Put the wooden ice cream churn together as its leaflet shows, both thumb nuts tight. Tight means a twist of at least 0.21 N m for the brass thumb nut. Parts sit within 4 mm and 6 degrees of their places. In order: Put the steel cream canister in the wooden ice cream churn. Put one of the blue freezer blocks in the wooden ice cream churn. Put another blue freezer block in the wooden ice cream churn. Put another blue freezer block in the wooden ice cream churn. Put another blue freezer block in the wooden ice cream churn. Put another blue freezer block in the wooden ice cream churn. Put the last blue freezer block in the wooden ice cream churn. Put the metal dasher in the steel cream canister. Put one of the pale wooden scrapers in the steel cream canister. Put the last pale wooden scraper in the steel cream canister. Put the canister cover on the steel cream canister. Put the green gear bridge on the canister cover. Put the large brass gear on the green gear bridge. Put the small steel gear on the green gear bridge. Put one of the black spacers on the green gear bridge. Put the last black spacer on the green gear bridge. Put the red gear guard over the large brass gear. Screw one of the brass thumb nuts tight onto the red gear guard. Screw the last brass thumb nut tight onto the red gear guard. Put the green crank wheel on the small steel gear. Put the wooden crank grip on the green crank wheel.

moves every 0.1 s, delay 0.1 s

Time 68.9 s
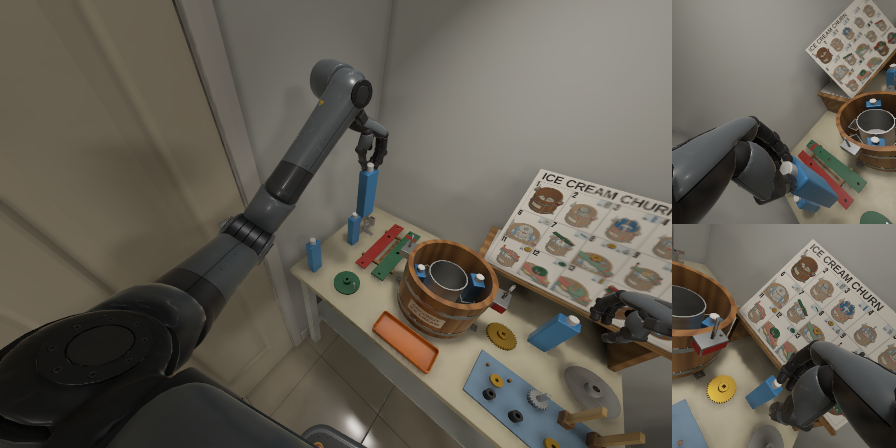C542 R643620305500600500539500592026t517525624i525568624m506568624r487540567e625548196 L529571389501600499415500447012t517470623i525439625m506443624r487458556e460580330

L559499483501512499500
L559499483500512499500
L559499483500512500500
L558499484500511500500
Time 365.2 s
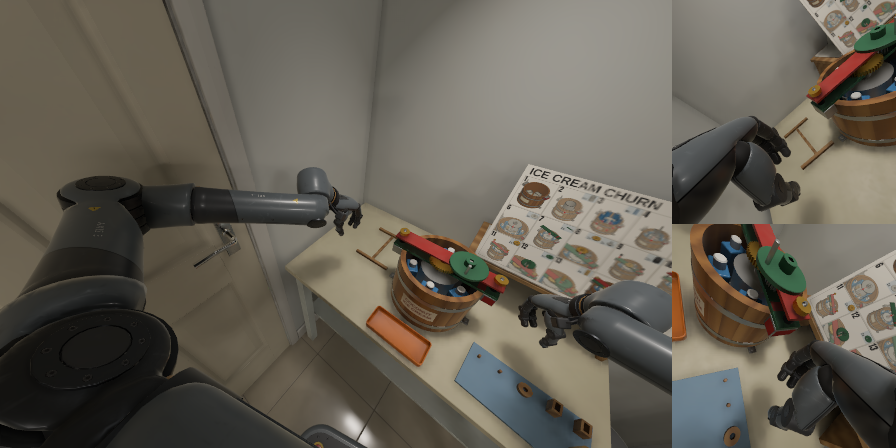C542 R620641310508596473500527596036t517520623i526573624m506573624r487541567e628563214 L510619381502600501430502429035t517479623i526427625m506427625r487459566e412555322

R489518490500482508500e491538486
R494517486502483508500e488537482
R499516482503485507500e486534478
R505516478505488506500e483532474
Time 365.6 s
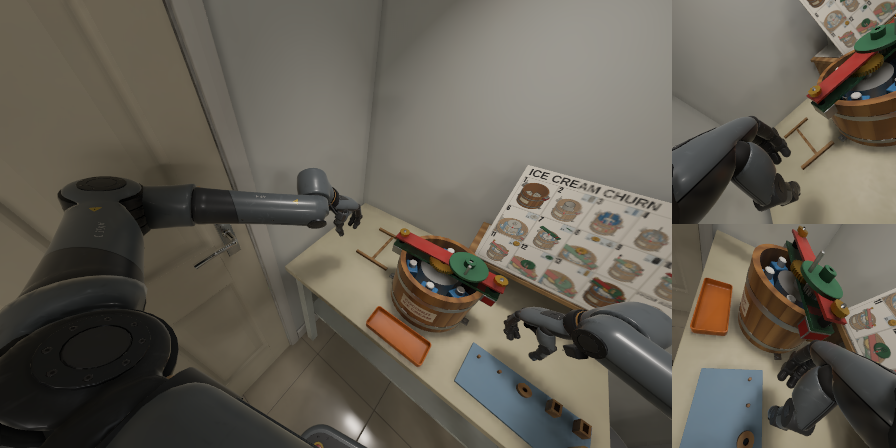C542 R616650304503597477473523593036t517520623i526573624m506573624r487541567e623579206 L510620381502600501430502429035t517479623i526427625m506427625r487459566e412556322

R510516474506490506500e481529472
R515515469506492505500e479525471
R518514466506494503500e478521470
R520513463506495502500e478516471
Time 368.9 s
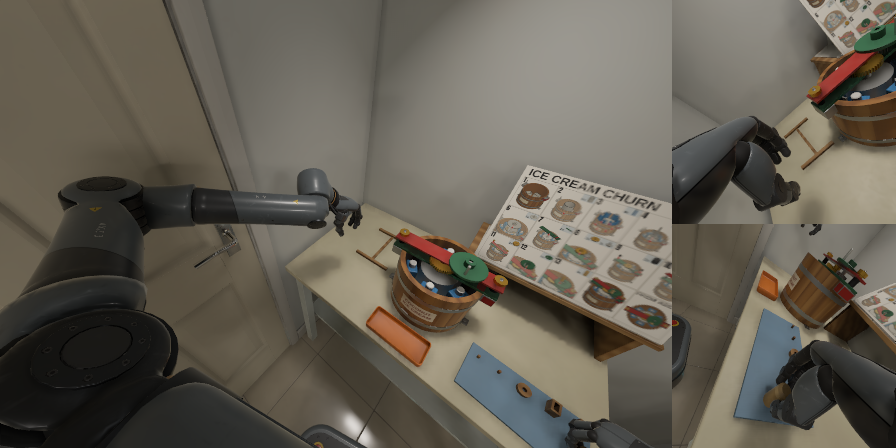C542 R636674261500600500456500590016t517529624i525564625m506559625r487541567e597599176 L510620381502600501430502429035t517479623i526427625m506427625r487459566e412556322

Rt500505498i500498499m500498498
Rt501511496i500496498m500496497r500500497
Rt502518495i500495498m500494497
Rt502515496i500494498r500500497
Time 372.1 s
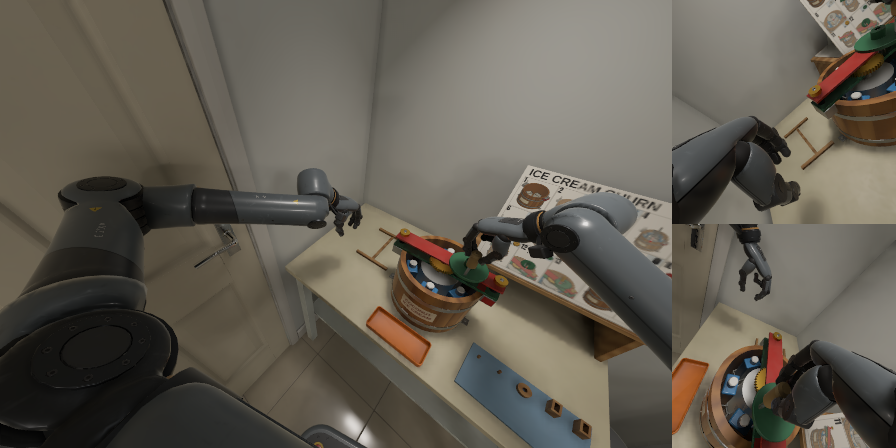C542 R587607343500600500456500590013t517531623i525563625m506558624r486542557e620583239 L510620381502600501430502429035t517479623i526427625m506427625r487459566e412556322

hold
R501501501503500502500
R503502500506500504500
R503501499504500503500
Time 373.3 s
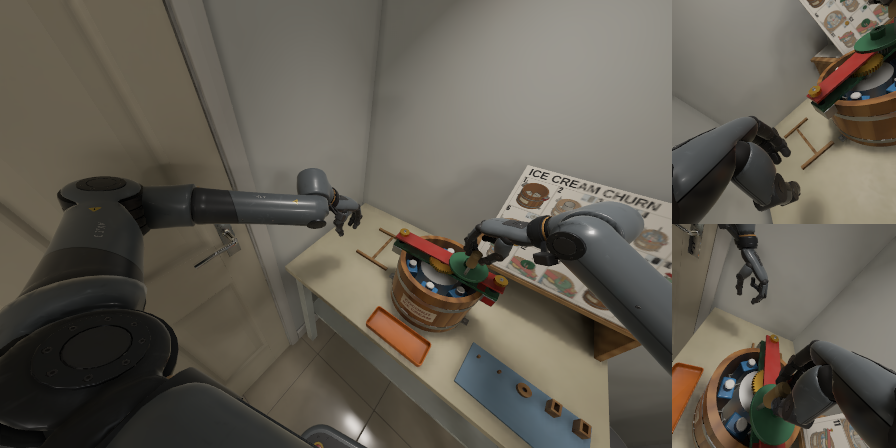C542 R588608343496600505456494590013t517531623i525563625m506558624r486542557e620585236 L509620381502600501430502429035t517479623i526427625m506427625r487459566e412556322

R500505499
R500505500
R500505500
R500506500
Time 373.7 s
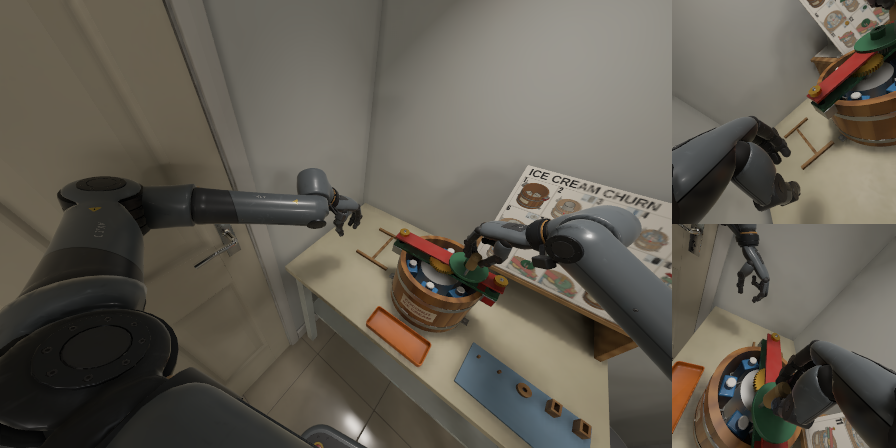C542 R588610343496600505456494590013t517531623i525563625m506558624r486542557e620585235 L509620381502600501430502429035t517479623i526427625m506427625r487459566e412556322

R500506500
R500506500
R499506499
R499505499
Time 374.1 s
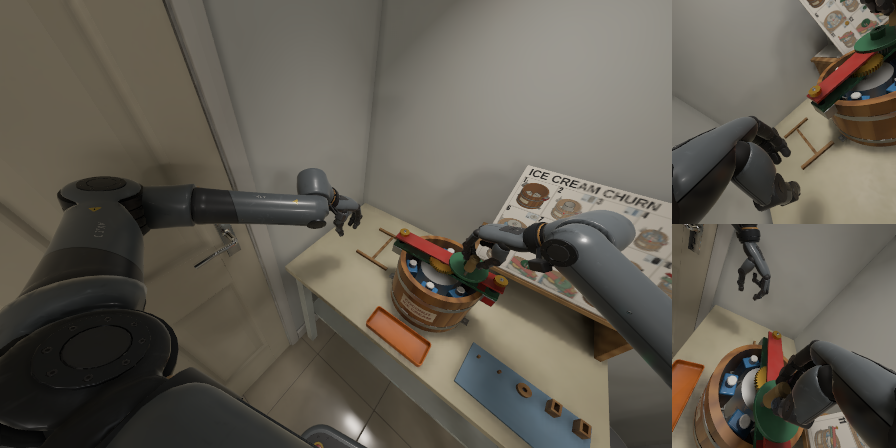C542 R588613343496600505456494590013t517531623i525563625m506558624r486542557e619586234 L509620381502600501430502429035t517479623i526427625m506427625r487459566e412556322

R500505500
R500505500
R500505500
R500505500
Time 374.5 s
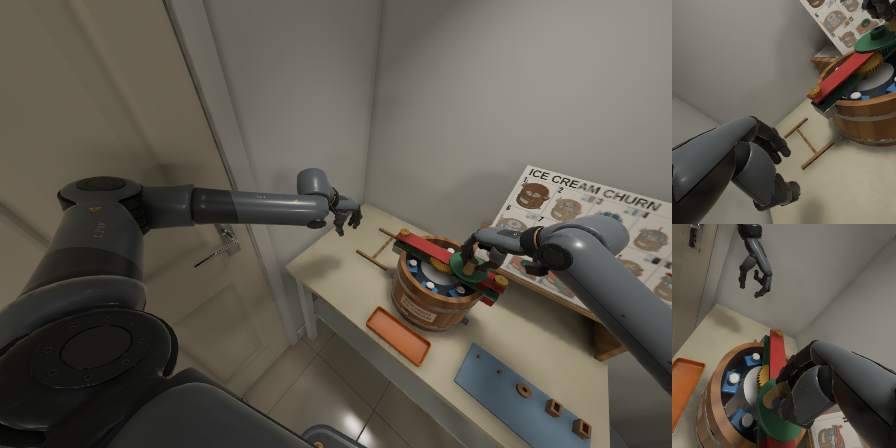C542 R588615343496600505456494590013t517531623i525563625m506558624r486542557e619587234 L509620381502600501430502429035t517479623i526427625m506427625r487459566e412556322

R500506500
R500506500
R500506499
R500505499t501512497i499491497
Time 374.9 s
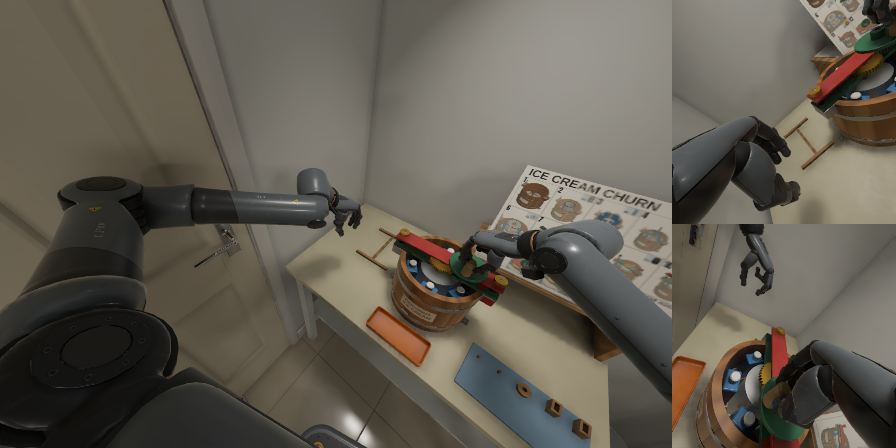C542 R588617343496600505456494590013t517531623i525563625m506558624r486542557e619588234 L509620381502600501430502429035t517479623i526427625m506427625r487459566e412556322

hold
R500503500500500501500
R500500500500500500500
hold
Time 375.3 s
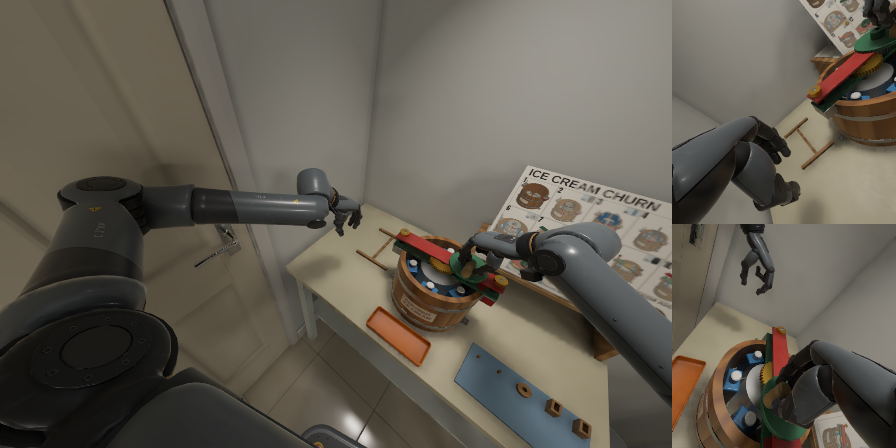C542 R588618343496600506456493590013t517531623i525563624m506558624r486542557e619588234 L510620381502600501430502429035t517479623i526427625m506427625r487459566e413556322

hold
hold
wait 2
Rt500507498i500496499m500497499
Rt500501500i500499500m500499500
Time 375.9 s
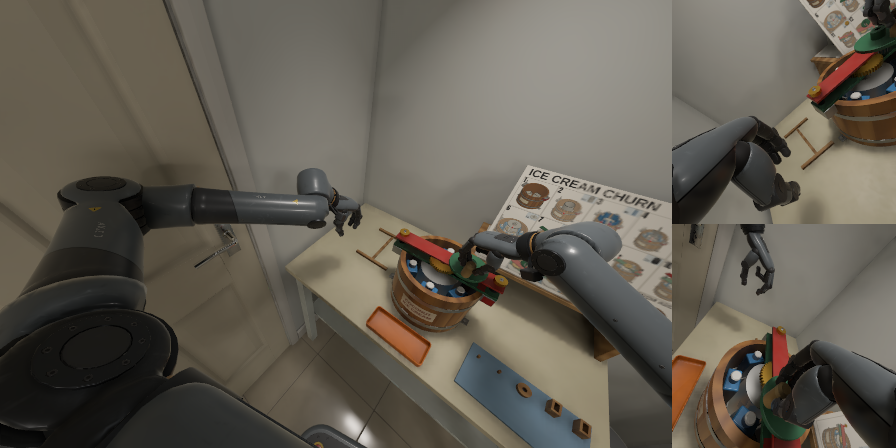C542 R588618343496600505456494590014t517530623i525563624m506558624r486542557e619588233 L509620381502600501430502429035t517479623i526427625m506427625r487459566e412556322

Rt500499500i500501500m500501500
Rt500498500i500502500m500502500
Rt500498500i500502500m500502500
Rt500498500i500503500m500503500
Rt500494500i501506500m500510500r500499503
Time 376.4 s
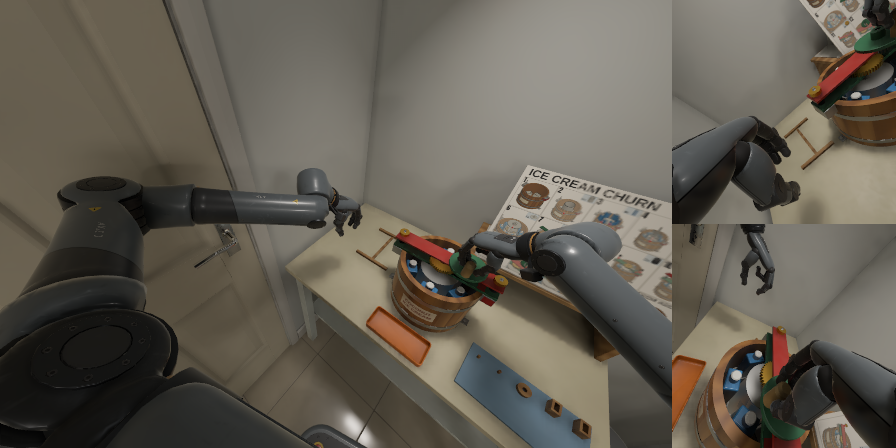C542 R588618343496600505456494590020t516528623i525566625m506561624r486542557e619588233 L509620381502600501430502429035t517479623i526427625m506427625r487459566e412556322

Rt500495500i500505500m500510500r500498506
Rr500498507
Rr500499506
R500496500r500500504
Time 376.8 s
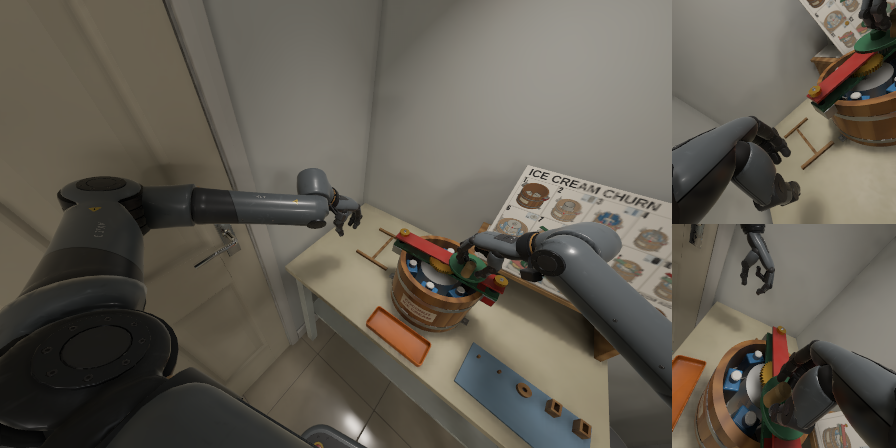C542 R588618343496600505456494590031t516523623i526570625m506570625r487540564e619588233 L509620381502600501430502429035t517479623i526427625m506427625r487459566e412556322

R500488500
R502481500
R505478498500501500500r500500501
R513480495499504500500
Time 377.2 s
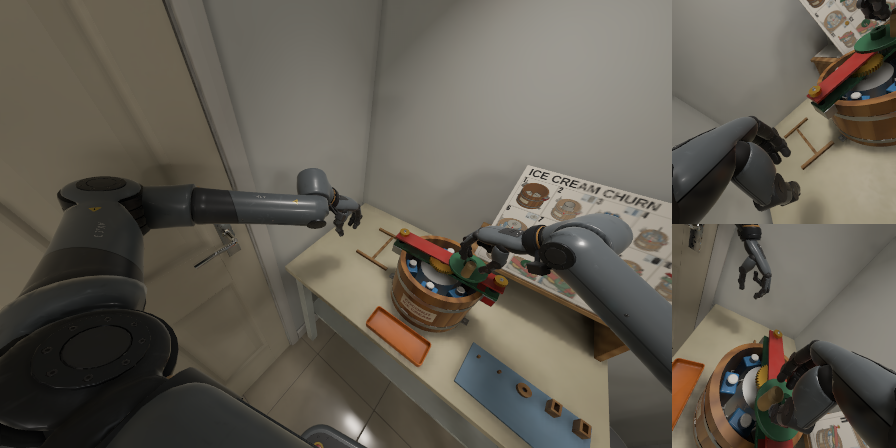C542 R589611342496600506457493590031t516523623i526570625m506570625r487540566e620586234 L509620381502600501430502429035t517479623i526427625m506427625r487459566e412556322

R528485490499507500500
R541490486499509500500
R551493482498511500500
R557495480498512500500
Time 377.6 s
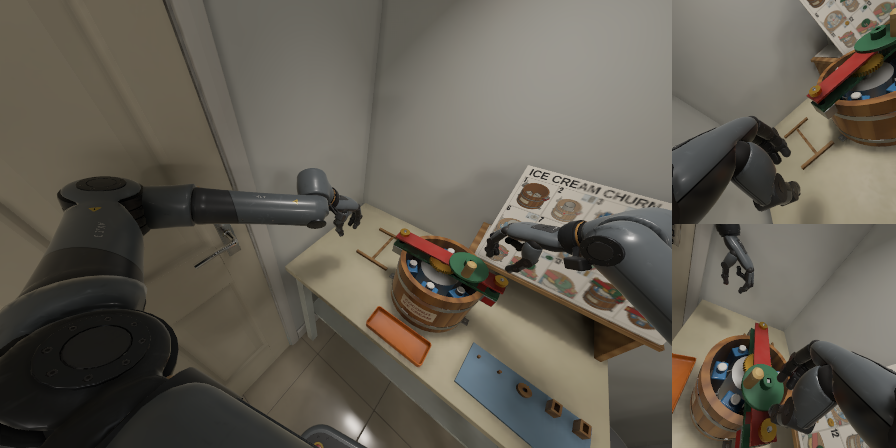C542 R606606337497600504469495595031t516523623i526571625m506570625r487540567e623581226 L509620381502600501430502429035t517479623i526427625m506427625r487459566e412556322

R558497480498512499500
R557498481498511499500
R557499481498511499500
R554499481498511499500
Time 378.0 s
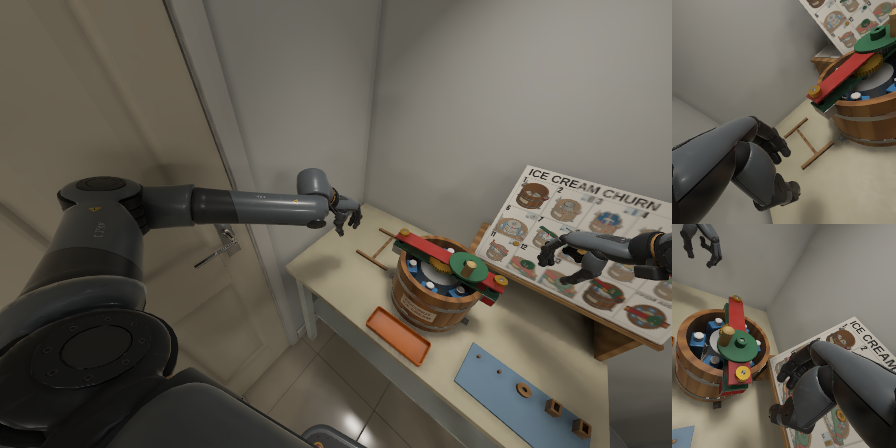C542 R631605328498600502486498599031t516523623i526571625m506570625r487540567e625577218 L509620381502600501430502429035t517479623i526427625m506427625r487459566e412556322

R549499482499510499500
R539501486499508499500
R525503491499505499500
R513503496499503499500
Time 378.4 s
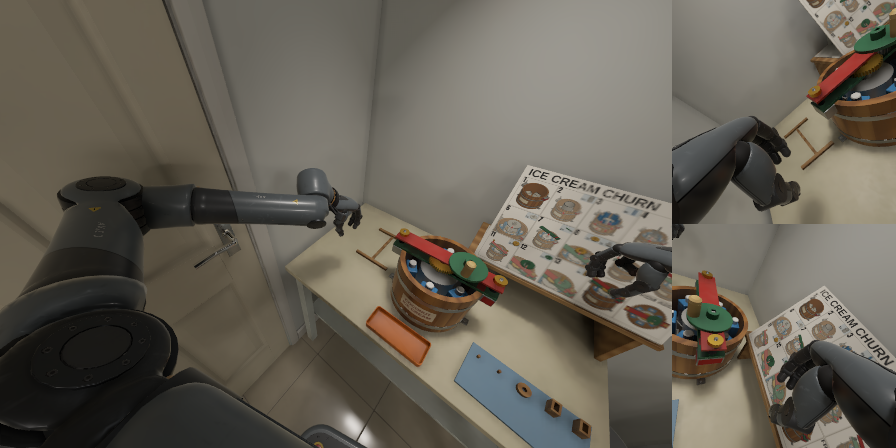C542 R649605322499600500498500600031t516523623i526571625m506570625r487540567e626575215 L509620381502600501430502429035t517479623i526427625m506427625r487459566e412556322

R505501499
R501500500
hold
hold
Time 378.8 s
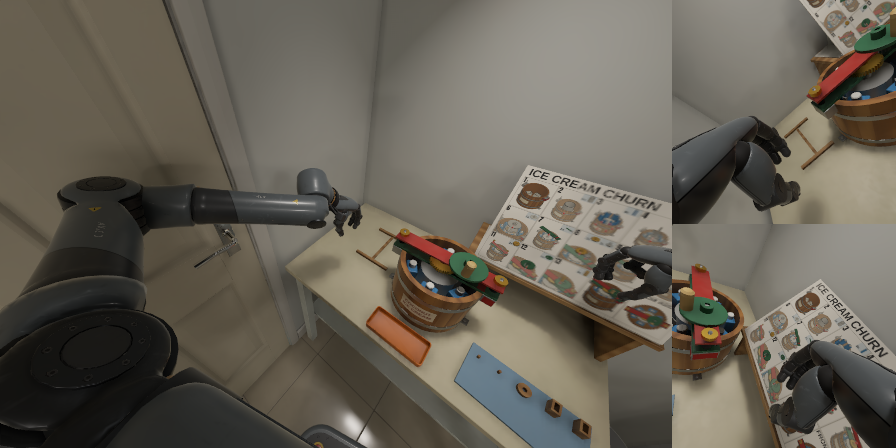C542 R650606322500600500500500600031t516523623i526571625m506570625r487540567e626574214 L509620381502600501430502429035t517479623i526427625m506427625r487459566e412556322

hold
hold
hold
hold
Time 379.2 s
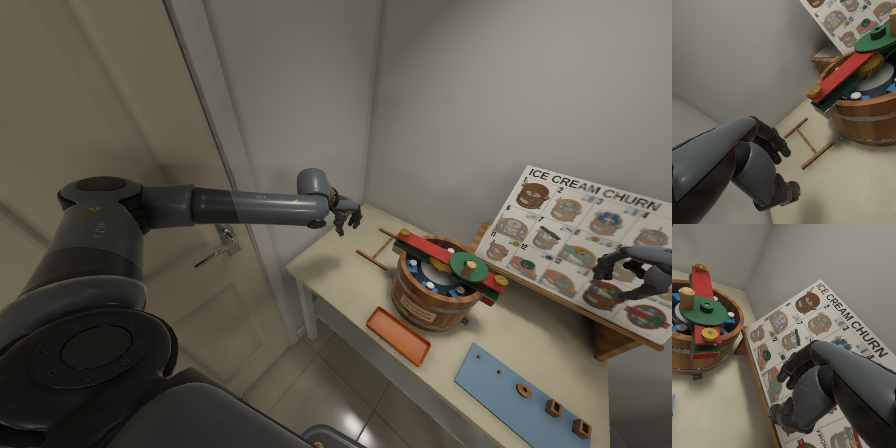C542 R650606322500600500499500600031t516523623i526571625m506570625r487540567e626574214 L509620381502600501430502429035t517479623i526427625m506427625r487459566e412556322

hold
hold
hold
hold
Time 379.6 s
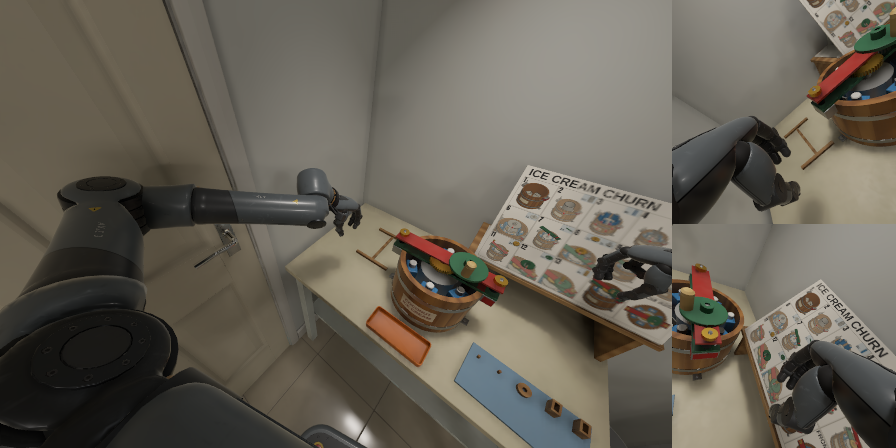C542 R650606322500600500499500600031t516523623i526571625m506570625r487540567e626574214 L509620381502600501430502429035t517479623i526427625m506427625r487459566e412556322

done
